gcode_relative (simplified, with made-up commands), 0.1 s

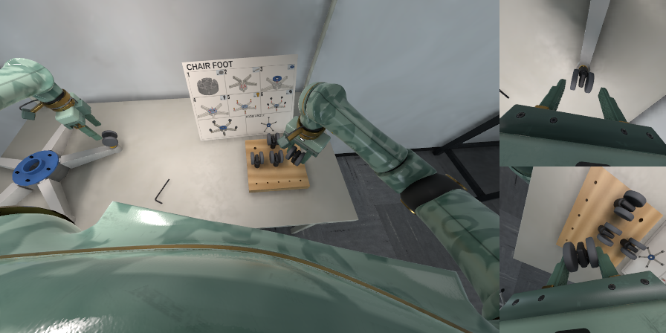R 420 -84 158, 0 -1 -100, 53 85 -1, 46. L 407 652 128, 1 -1 -100, 81 58 0, 62. Base. Camera 115 12 617, 45 9 -89, 19 -98 0

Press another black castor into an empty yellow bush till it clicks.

T1 G91 G1 X-2.7 Y0.8 Z1.8 A-0.1 B0.2 C6.6 S36.6
